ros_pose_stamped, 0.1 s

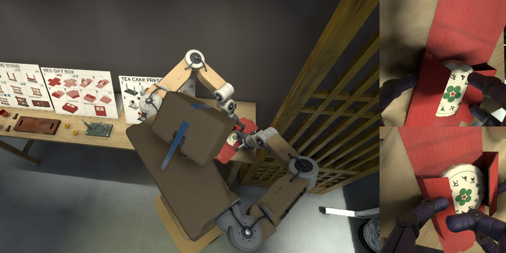R 368 51 41, 3 40 -92, 8 91 40, 0, tips 0 0 146, 0 12 108. L 397 135 34, 17 -26 -95, 52 -79 31, 61, tips 0 38 138, 0 -39 139. Base. Camera -91 -234 1148, 23 42 -88, 82 -56 -5
right_pose: {position: {x: 0.3676, y: 0.0509, z: 0.0407}, orientation: {x: 0.040, y: 0.978, z: 0.203, w: 0.009}}
right_gripper: {position: 0.0000}
right_thumb: {thumb_x: 0.0000, thumb_y: -0.0002, thumb_z: 0.1460}
right_index: {index_x: 0.0000, index_y: 0.0116, index_z: 0.1082}
left_pose: {position: {x: 0.3973, y: 0.1348, z: 0.0344}, orientation: {x: 0.946, y: 0.284, z: 0.044, w: 0.150}}
left_gripper: {position: 0.0611}
left_thumb: {thumb_x: 0.0000, thumb_y: 0.0384, thumb_z: 0.1383}
left_index: {index_x: 0.0000, index_y: -0.0394, index_z: 0.1390}
base: {forward: 0.0000, left: 0.0000, turn_left: 0.000}

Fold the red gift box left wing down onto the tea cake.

right_pose: {position: {x: 0.3675, y: 0.0487, z: 0.0357}, orientation: {x: 0.042, y: 0.979, z: 0.200, w: 0.008}}
right_gripper: {position: 0.0082}
right_thumb: {thumb_x: 0.0000, thumb_y: -0.0137, thumb_z: 0.1512}
right_index: {index_x: 0.0000, index_y: 0.0122, index_z: 0.1089}
left_pose: {position: {x: 0.3981, y: 0.1296, z: 0.0350}, orientation: {x: 0.946, y: 0.285, z: 0.044, w: 0.150}}
left_gripper: {position: 0.0597}
left_thumb: {thumb_x: 0.0000, thumb_y: 0.0383, thumb_z: 0.1385}
left_index: {index_x: 0.0000, index_y: -0.0378, index_z: 0.1389}
base: {forward: -0.0001, left: 0.0000, turn_left: 0.000}
